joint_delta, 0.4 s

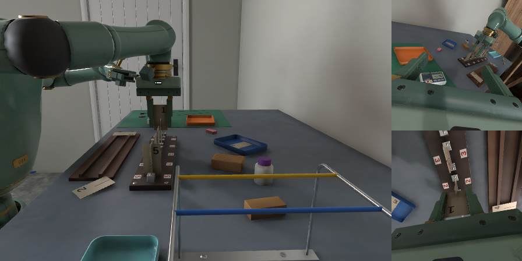R joints 105 7 -83 74 -131 118 113, 563 6 80, 0 1 -100, -100 -8 0, 36. L joints -47 50 64 134 -50 44 -69, 402 358 172, 75 -65 -11, -64 -76 16, 110. Torso joints 198. Camera 683 -652 237, -4 96 -26, 100 4 0

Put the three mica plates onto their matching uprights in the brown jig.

R560435505426523538476464 L500500501501500500501500
